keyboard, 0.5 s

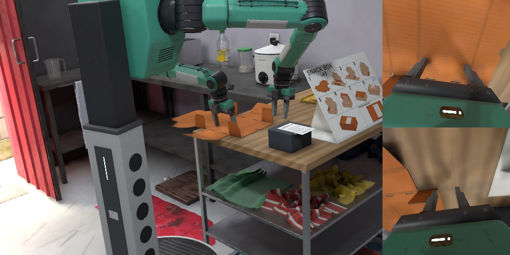R 323 584 1818, -11 99 -2, 67 6 -74, 45. L 90 614 1828, 12 99 10, 66 0 -75, 96. Base. Camera 629, -3 32 95, 100 10 0

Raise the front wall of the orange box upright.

R> a29 r20 w31 i11 e1 j10 L> s1
